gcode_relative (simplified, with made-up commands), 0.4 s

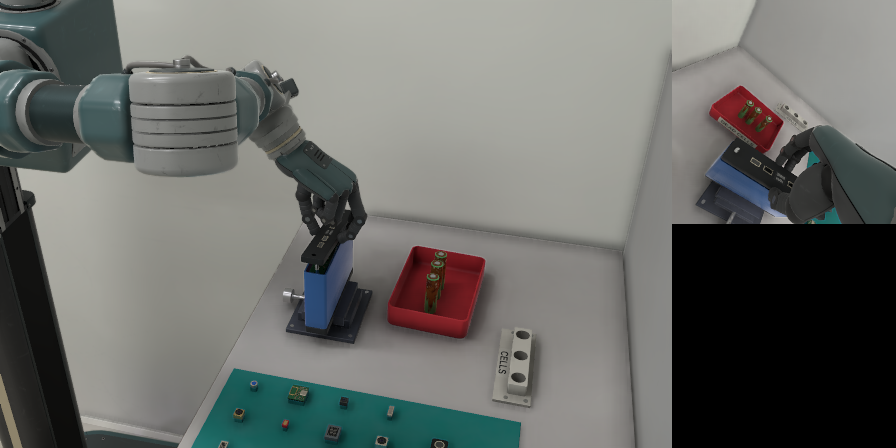R 443 19 950, 0 -3 -100, 100 -6 0, 27, tips 15 27 124, 23 69 125, 7 69 125, -10 43 56, -22 42 51. Base. Camera 655 -917 1568, -18 83 -54, 98 21 0

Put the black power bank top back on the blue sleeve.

G91 G1 X2.4 Y-1.1 Z-2.6 A0.8 B0.2 C2.5 S12.3
